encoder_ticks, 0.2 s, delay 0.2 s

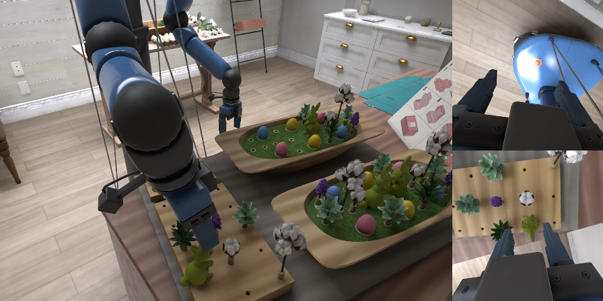R joints 30 40 59 15 -100 -95, 606 -453 961, 11 24 -97, 92 -39 0, 48. L joints 2 -29 92 0 -62 -2, 198 220 682, 0 0 -100, 0 -100 0, 94. Torso joints 755. Base. Camera 826 -700 1339, -47 68 -57, 81 59 2
2390,2503,2716,2222,910,972,48,2073,1713,3092,2048,1338,2022,94,755,0,0,2048

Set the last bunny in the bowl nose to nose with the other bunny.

2389,2509,2627,2216,986,952,45,2073,1713,3092,2048,1338,2023,94,755,0,0,2048
